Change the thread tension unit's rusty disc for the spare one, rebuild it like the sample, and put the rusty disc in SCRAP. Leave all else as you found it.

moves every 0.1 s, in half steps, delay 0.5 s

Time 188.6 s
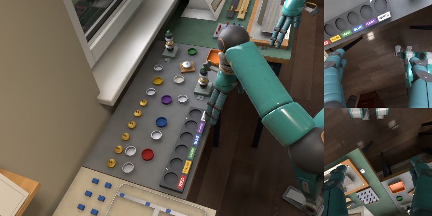C551 R596666462500600500429500429126t500425646i512574647m488574647e641618520 L531668384499600500570501571126t500575645i512426647m488426647e564630320

hold
B501502501
B503506505
B506511509
B508517513
B511522517
B513527521
B514530524
B516532526
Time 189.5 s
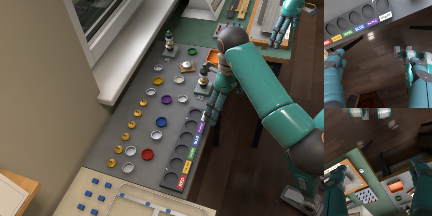C551 R594666461500600500430500429126t500425646i512574647m488574647e640618520 L530668382499600500569501572126t500575645i512426647m488426647e563630319

B517534527
B517536528
B517536528
B516535528
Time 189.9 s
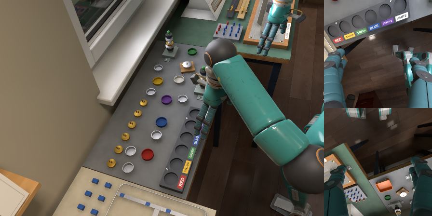C551 R582666454500600500433500426126t500425646i512574647m488574647e624618514 L522668372499600500566501575126t500575645i512426647m488426647e558630310

B515532526
B514529523
B513525520
B511522517
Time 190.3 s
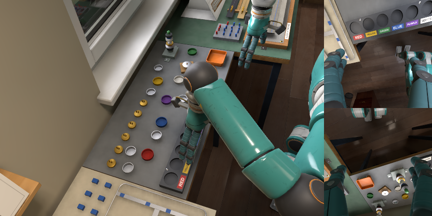C551 R560666439500600500441500420126t500425646i512574647m488574647e600618504 L508668351499600500558501581126t500575645i512426647m488426647e551630295

B508517513
B505511509
B503505505
hold
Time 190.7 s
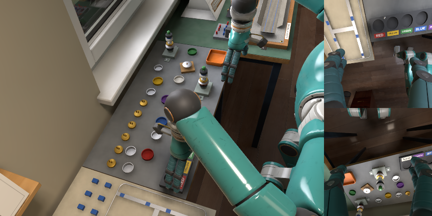C551 R544666424500600500447500415126t500425646i512574647m488574647e577618492 L499668333499600500552501585126t500575645i512426647m488426647e546630280

hold
hold
hold
hold
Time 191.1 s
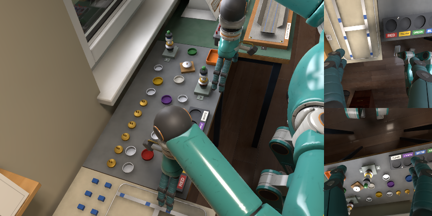C551 R537666417500600500450500413126t500425646i512574647m488574647e566618485 L495668325499600500549500587126t500575645i512426647m488426647e543630271

hold
R497498505500516500500t500505500i500495500m500495500
R492496511500532500500t500512500i500488500m500488500
R489496514500536500500t500511500i500489500m500489500
R489496514500536500500t500510499i500490499m500490499
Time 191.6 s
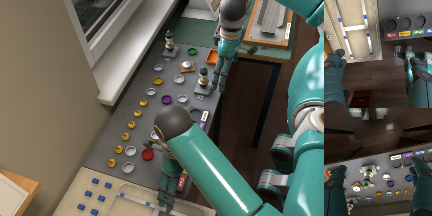C551 R537666417500600500450500413126t500425646i512574647m488574647e565618485 L495668325499600500549501587126t500575645i512426647m488426647e543630271

R489496514500536500500t500507499i500490499m500490499
R491496514500536500500t500506500i500489500m500489500
R491496514500536500500t500506500i500488500m500488500
R489494514500536500500t500506500i500487500m500487500e511484504
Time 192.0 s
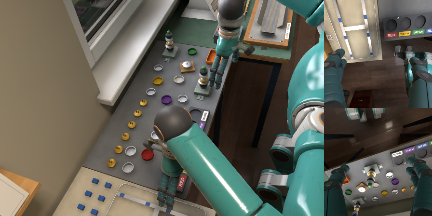C551 R535665419500600500437500422114t500434646i512565647m488565647e566618486 L495668324499600500549501587126t500575645i512426647m488426647e543630271

R489496514500536500500t500507500i500488500m500488500e509486504
R491496514500536500500t500508500i500488500m500488500
R491498514500536500500t500509500i500488500m500488500
R489498514500536500500t500509500i500488500m500488500
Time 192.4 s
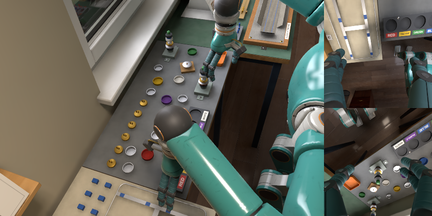C551 R533664422500600500418500442092t500443646i512552647m488552647e567616487 L495668324499600500549501587126t500575645i512426647m488426647e543630271

R489496514500536500500t500509500i500495500m500495500
R489496514500536502500t500511500i500495500m500495500
R489498514502536500500t500512500
R489500514502536500500t500505500i500499500m500499500
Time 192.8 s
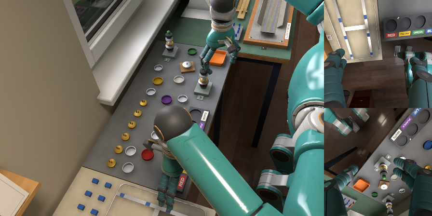C551 R531663425500600500405500467069t500451646i512537647m488537647e569614488 L495668324499600500549501587126t500575645i512426647m488426647e543630271

R489500514500536500500t500510498i500490498m500490498
R490498516500536500500t500503500i500499500m500499500e509490504
R490498516500536500500t500510498i500493499m500493499e510488502
R489498514500536502500t500501501i500503501m500503501
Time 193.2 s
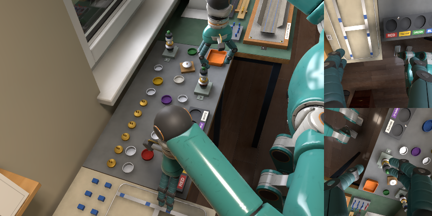C551 R528663428500600500400500495048t500463646i512529647m488529647e570613489 L495668324499600500549501587126t500575645i512426647m488426647e543630271

R489500514500536500500
R489502514500536500500t500497501
R491502514500536500500
R491502514500536500500
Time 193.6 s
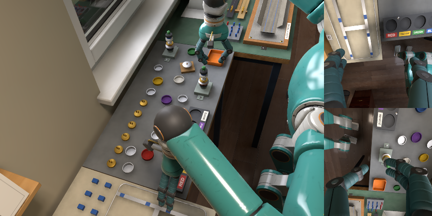C551 R526662432500600500403500523035t500472645i512524646m488524646e571612490 L495668324499600500549501587126t500575645i512426647m488426647e543630271

R489504514500536500500
R489506514500536500500
R491506514500536500500e506492501
R491508512500536500500
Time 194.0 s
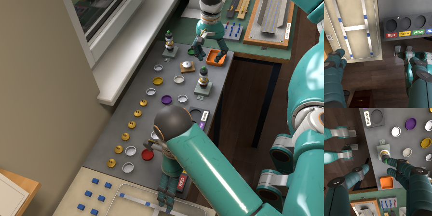C551 R524663435500600500411500546035t500473645i512526647m488526647e573611490 L495668324499600500549501587126t500575645i512426647m488426647e543630271

R492510511500536500500
R492512511500536500500
R494512509500536500500
R496512507500532500500
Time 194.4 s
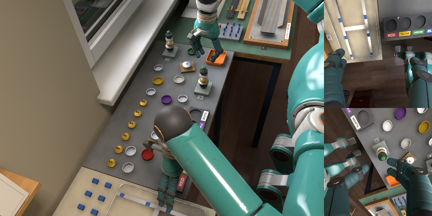C551 R522664438500600500430500571037t500472646i512526647m488526647e573611491 L495668324499600500549501587126t500575645i512426647m488426647e543630271

R497508504502520500500
hold
hold
hold
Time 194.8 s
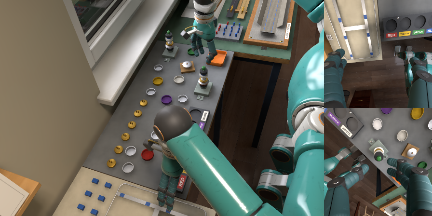C551 R520666441500600500453500588037t500472646i512526647m488526647e574610491 L495668324499600500549501587126t500575645i512426647m488426647e543630271

R503510496
R505520495
R505536497
R504548501e496514507
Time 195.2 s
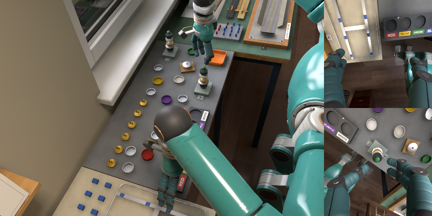C551 R519667441500600501464500593037t500472646i512526647m488526647e574610491 L495668324499600500549501587126t500575645i512426647m488426647e543630271

R502556500e494518507
R500554500498500502500t500504500i500495500m500495500e494520507
R500540500t500505500
R500522500500500500500t500505500i500495500m500495500
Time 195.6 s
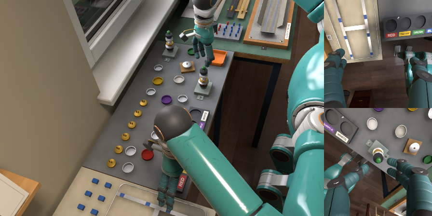C551 R520670441500600501464499593037t500472646i512526647m488526647e573611492 L495668324499600500549501587126t500575645i512426647m488426647e543630271

R500512500t500505500i500495500m500495500
Rt500505500i500495500m500495500
Rt500505500i500495500m500495500
Rt500501500i500499500m500499500
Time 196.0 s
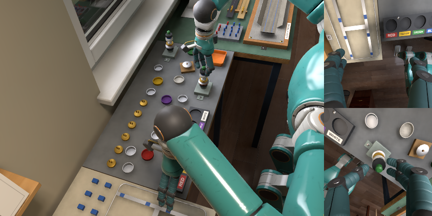C551 R520682441500600500464500593033t500474645i512524647m488524647e572615493 L495668324499600500549501587126t500575645i512426647m488426647e543630271

Rt500508497i500494498m500494498
Rt500516493i500488495m500487495
R500500500500492500500t500522490i500483493m500483493
R500498500500454500500
R502498500500412500500m500483494
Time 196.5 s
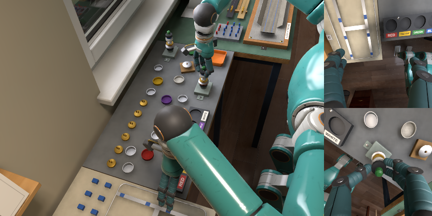C551 R520684441500600500464500593022t500480646i512519647m488519647e572616493 L495668324499600500549501587126t500575645i512426647m488426647e543630271

R502498500500394500500e496518507
R500498500500390500500
R500498500500390500500e497516505
R500498502500390500500
R500498502500390500500
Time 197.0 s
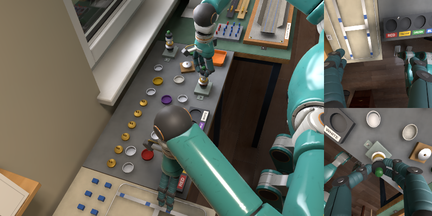C551 R520684441500600500450500587019t500481645i512517646m488518646e571617494 L495668324499600500549501587126t500575645i512426647m488426647e543630271

R500498500500390500500e497518505
R500498500500392500500
R498498500500390500500e496514501
R498498500500390500500t500515494i500489496m500488495
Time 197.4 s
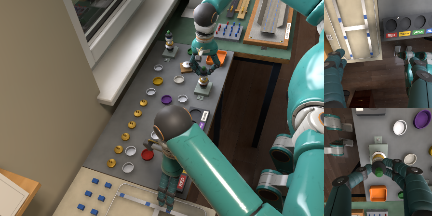C551 R520684441500600500403500523019t500481645i512517646m488518647e571622495 L495668325499600500549501587126t500575645i512426647m488426647e543630271

R498498500500390500500m500488496e498510502
R498498500500390500500t500517493i500488496m500487495
R498498498500392500500t500515494i500489496m500488495
R498498498500390500500t500516494
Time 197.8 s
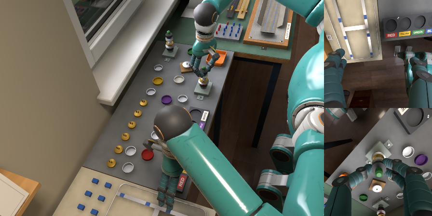C551 R520684441500600500417500444019t500481645i512517646m488518647e570626497 L495668325499600500549501587126t500575645i512426647m488426647e543630271

R498498498500390500500t500518493i500487496m500486495e495510497
R498498498500388500500t500520491i500485494m500484494
R498498498500390500500t500521491i500484494
R498498498500390500500e495510497
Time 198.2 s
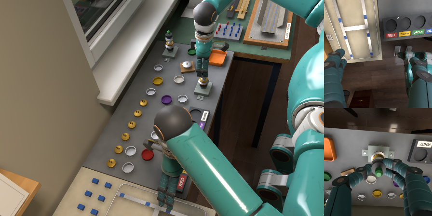C551 R520684442500600500486500401019t500481645i512517646m488517647e569629497 L495668325499600500549501587126t500575645i512426647m488426647e543630271

R498498498502390502500
R501498496500392502500
R501498496500392500500t500516494i500488496m500487496e496508499
R501498496500392500500t500506498i500496499m500496499
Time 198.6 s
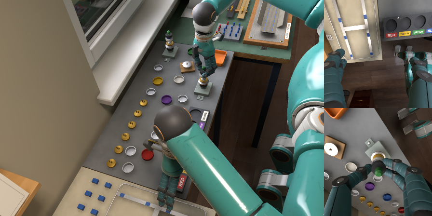C551 R520684442500600500556500417019t500481645i512517646m488517646e568633497 L495668325499600500549501587126t500575645i512426647m488426647e543630271

R501498496500398500500t500499500i500501500m500501500
R500498498500436500500t500498500i500502500m500502500
R500500498500476500500t500497500i500502500m500503500e498494498
R500500500t500496500i500502500m500504500
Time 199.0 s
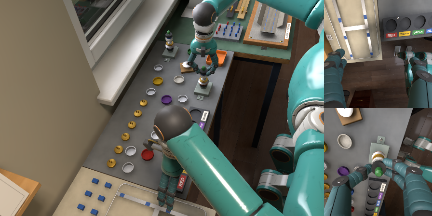C551 R520684441500600500600500497019t500481645i512517646m488517646e567636497 L495668325499600500549501587126t500575645i512426647m488426647e543630271

Rt500498500
Ri500502499
Rt500499500
R500500500500526500500
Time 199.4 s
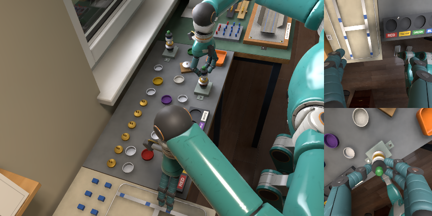C551 R520684441500600500582500558022t500480645i512520647m488519647e567638497 L495668324499600500549501587126t500575645i512426647m488426647e543630271

R500500502500570500500i500501500
R500500502500598500500
R500500502500606500500e504486501
R500500502500608500500
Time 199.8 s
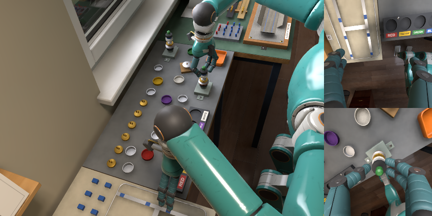C551 R520684441500600500579500562029t500477645i512522647m488523647e567637497 L495668324499600500549501587126t500575645i512426647m488426647e543630271

R502500502500610500500
R502502500500610500500e504488501
R502500500500610500500
R502500502500610500500e502486498
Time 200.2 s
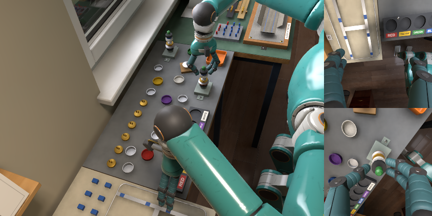C551 R519684441500600500599500511030t500476645i512523646m488523647e567636497 L495668325499600500549501587126t500575645i512426647m488426647e543630271

R500498502498610500500
R502500500498608500500e506484501
R502500500500608500500
R502498500500610500500
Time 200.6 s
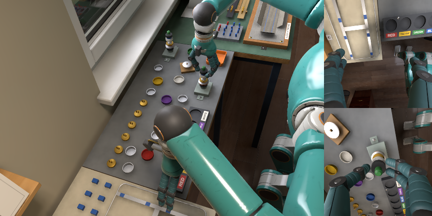C551 R520684441500600500582500443030t500476645i512523646m488523647e568633497 L495668325499600500549501587126t500575645i512426647m488426647e543630271

R502500500500610500500e504484499
R502500500500610500500
R500500498498608500500e505482497
R500502498498608500500
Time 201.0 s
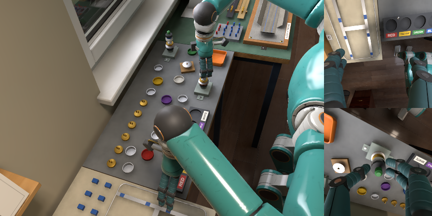C551 R520684441500600500513500401030t500476645i512523646m488523647e569630497 L495668325499600500549501587126t500575645i512426647m488426647e543630271

R500498498500610500500
R500498500500608500500e503480495
R500500500500610500500
R500500498500608500500e505480495
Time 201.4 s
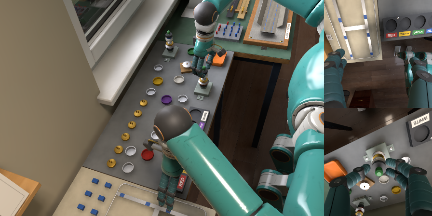C551 R520684441500600500427500431030t500476645i512523646m488523647e570627497 L495668324499600500549501587126t500575645i512426647m488426647e543630271

R500502498500608500500
R500500500500610500500e506478493
R498498500498610500500
R498500500500610500500
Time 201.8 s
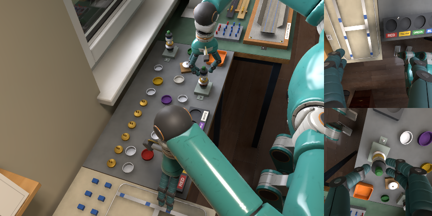C551 R520684441500600500400500507030t500476645i512523646m488523647e571623496 L495668324499600500549501587126t500575645i512426647m488426647e543630271

R500500500500608500500e504478491
R498500500500610500500
R498500500500608500500
R500500502500584500500t500505500i500495500m500494499e506480491
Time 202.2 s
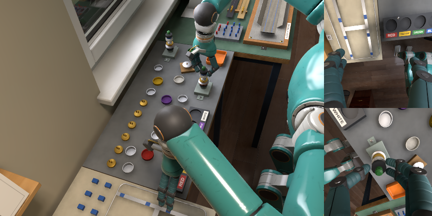C551 R520684441500600500438500579030t500476645i512523646m488523647e571619495 L495668324499600500549501587126t500575645i512426647m488426647e543630271

R500498502500542500500
Rt500505500m500494500
R500500500500502500500t500499500i500495500m500495500
Rt500499500i500495500m500501500
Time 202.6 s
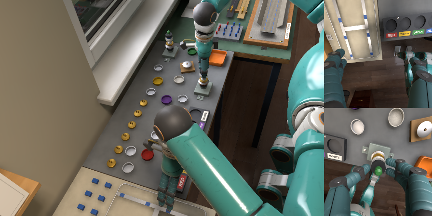C551 R520684441500600500516500599030t500476645i512523646m488523647e572614493 L495668324499600500549501587126t500575645i512426647m488426647e543630271

Ri500495500
Rt500506498i500499499m500496499
R500502498500474500500t500511497i500496498m500492498
R500500498500430500500t500509497i500497498m500493498
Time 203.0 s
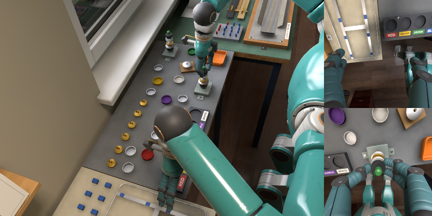C551 R520684441500600500544500590022t500479646i512519646m488518647e573612491 L495668324499600500549501587126t500575645i512426647m488426647e543630271

R502500500500400500500t500509497i500494498m500493498
R502500500500392500500t500510497i500493498m500492498e498520512
R502500500500390500500t500510496i500492497m500491497
R502500500500390500500e496518507
R502500500500392500500t500511496
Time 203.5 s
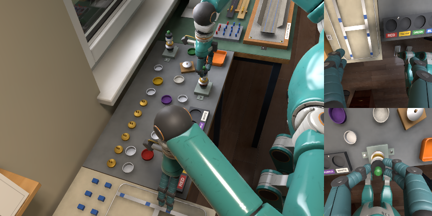C551 R520684441500600500537500593020t500480645i512517647m488517647e573612492 L495668324499600500549501587126t500575645i512426647m488426647e543630271

R502500500500392500500t500510496
R502500500500390500500i500492497e498516508
R502500500500390500500t500510497
R502500500500392500500m500491497
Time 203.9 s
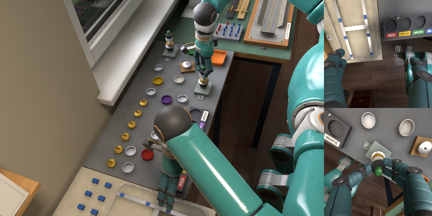C551 R520684441500600500460500592019t500481645i512517646m488517647e572617494 L495668324499600500549501587126t500575645i512426647m488426647e543630271

R502500500500390500500t500512496i500490497m500489497e497518505
R502500500500390500500t500513495i500489496m500488496
R502500500500390500500t500513495i500488496
R500500500500390498500m500487495e498510502
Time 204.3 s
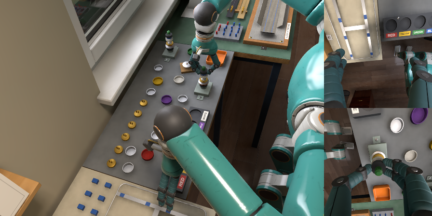C551 R520684441500600500405500532019t500481645i512517646m488517646e571621496 L495668325499600500549501587126t500575645i512426647m488426647e543630271

R500500500502390498500
R500500500502390500500
R500500500500390500500
R500500500500390500500e498512502
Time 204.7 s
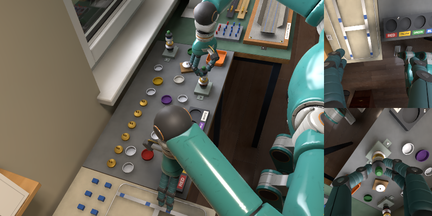C551 R520684441499600500408499461019t500481645i512517646m488517647e570625497 L495668325499600500549501587126t500575645i512426647m488426647e543630271

R500500500500390500500
R500498500500392500500
R500498500500392500500e495510497
R500500498502392500500
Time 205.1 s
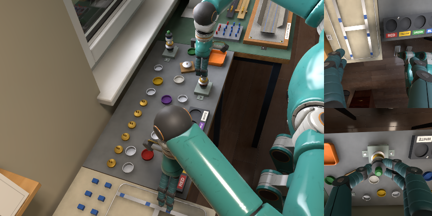C551 R520684442500600500476500403018t500481645i512516646m488517646e569629497 L495668324499600500549501587126t500575645i512426647m488426647e543630271

R500500498502392500500
R500498498500388500500t500512496i500491497m500490497e496512499
R500498498500390500500t500510497i500493498m500492498
R500500498500390500500t500505499i500496499m500496499e498506500
